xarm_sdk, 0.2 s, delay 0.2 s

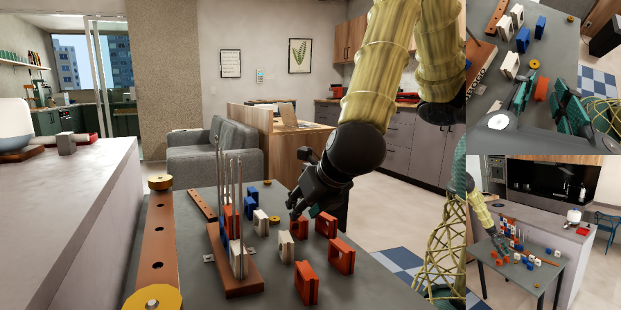R 701 -267 81, -22 -63 -74, -94 34 0, 38. Base. Camera 1145 106 350, -54 -80 -24, -82 57 -3
arm.set_servo_cartesian([701.3, -266.7, 80.9, -179.7, -42.0, -110.2])
arm.set_gripper_position(288)
base.move(0.0, 0.0, 0.0)

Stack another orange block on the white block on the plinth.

arm.set_servo_cartesian([701.3, -266.3, 45.7, -179.9, -41.8, -110.0])
arm.set_gripper_position(98)
base.move(-0.1, 0.0, 0.0)
